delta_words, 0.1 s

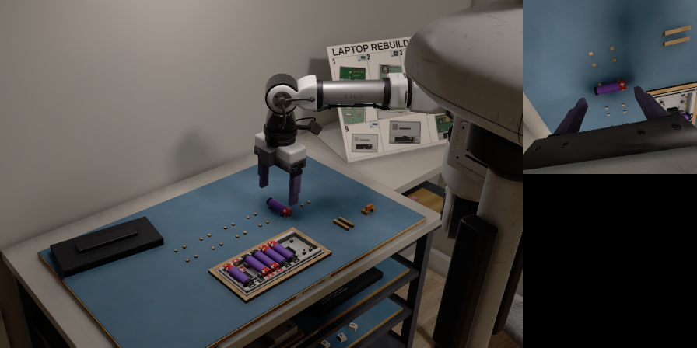R 45 666 1100, -1 100 0, 66 1 -75, 84. Camera 732, 1 50 87, 100 -1 0

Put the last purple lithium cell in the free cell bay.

R right 3 down 13 away 1 tipaway 0
